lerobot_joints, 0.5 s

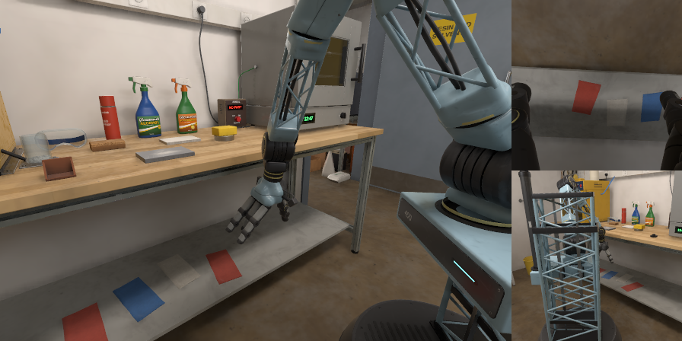R joints -19 38 -45 131 64 24 -122, 543 -191 631, 12 -12 -99, 71 71 0, 152, tips 0 -93 176, 30 124 157, 0 90 178, -30 125 157. Torso joints 263. Camera 494 541 1053, 11 -95 -30, -99 -11 0
{"j1.pos": -19.1, "j2.pos": 37.6, "j3.pos": -45.1, "j4.pos": 131.1, "j5.pos": 63.5, "j6.pos": 23.7, "j7.pos": -122.2, "grip.pos": 100, "thumb_x.pos": 0.0, "thumb_y.pos": -92.8, "thumb_z.pos": 176.0, "index_x.pos": 30.3, "index_y.pos": 124.0, "index_z.pos": 157.2, "middle_x.pos": 0.0, "middle_y.pos": 90.4, "middle_z.pos": 178.2, "ring_x.pos": -30.3, "ring_y.pos": 124.6, "ring_z.pos": 157.1, "t1.pos": 262.7}

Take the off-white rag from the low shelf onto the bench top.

{"j1.pos": -19.5, "j2.pos": 37.4, "j3.pos": -45.8, "j4.pos": 131.1, "j5.pos": 62.9, "j6.pos": 24.1, "j7.pos": -121.8, "grip.pos": 100, "thumb_x.pos": 0.0, "thumb_y.pos": -92.4, "thumb_z.pos": 176.2, "index_x.pos": 30.3, "index_y.pos": 124.4, "index_z.pos": 156.9, "middle_x.pos": 0.0, "middle_y.pos": 90.3, "middle_z.pos": 178.3, "ring_x.pos": -30.3, "ring_y.pos": 124.0, "ring_z.pos": 156.8, "t1.pos": 209.8}
